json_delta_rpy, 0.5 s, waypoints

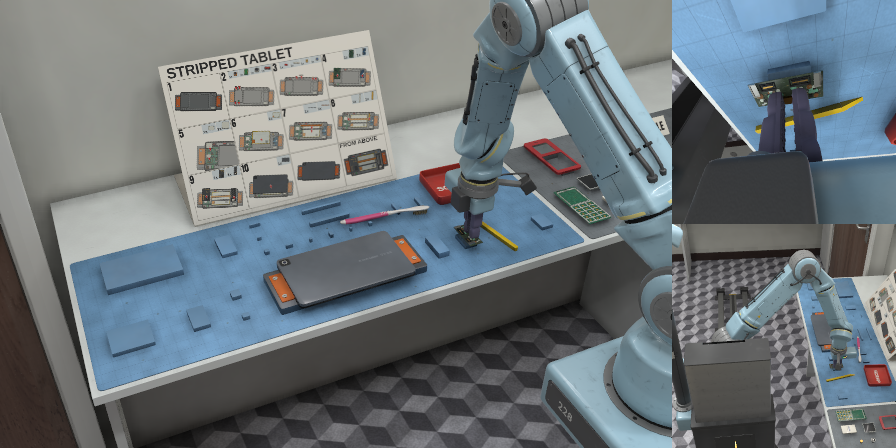R 97 -443 31, 0 0 -100, 0 -100 0, 8. Base. Camera 740 480 877, -30 -74 -60, -92 39 -2

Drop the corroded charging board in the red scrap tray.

{"arm": {"position": {"x": -30.8, "y": -80.5, "z": 26.4}, "grip": 0.08}, "base": {"forward": -0.1, "left": 0.0, "turn_left": 0.0}}
